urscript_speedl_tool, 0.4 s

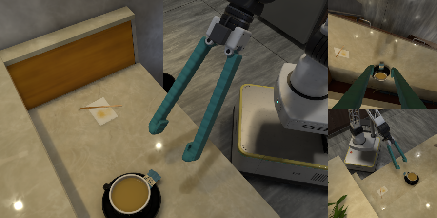R 27 615 395, -40 81 -42, 72 -1 -70, 90. Camera 1570, 0 78 62, 100 0 0

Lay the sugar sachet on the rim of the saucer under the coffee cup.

speedl(in_tool([0.004, -0.001, -0.013, 0.02, -0.08, 0.01]), a=5)
rq_move(134)
